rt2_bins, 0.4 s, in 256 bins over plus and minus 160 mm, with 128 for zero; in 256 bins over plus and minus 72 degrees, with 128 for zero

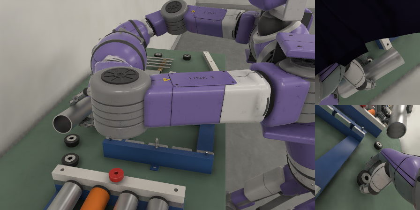R 591 -63 826, 0 1 -100, 0 100 1, 40, tips 15 20 124, 24 74 125, 7 75 125, -10 43 55. L 567 111 962, 87 22 -44, 49 -21 85, 42, tips 15 -18 124, 21 -75 125, 4 -74 126, -12 -74 121. Base. Camera 236 656 1345, 18 -84 -51, -98 -21 1

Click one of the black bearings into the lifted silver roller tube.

0 130 130 145 129 128 126 188 128 128 128 128 128 128 128 128 128 128 128 128 130 125 123 157 116 93 184 128 128 128 128 128 128 128 128 128 128 128 128 128 128 128
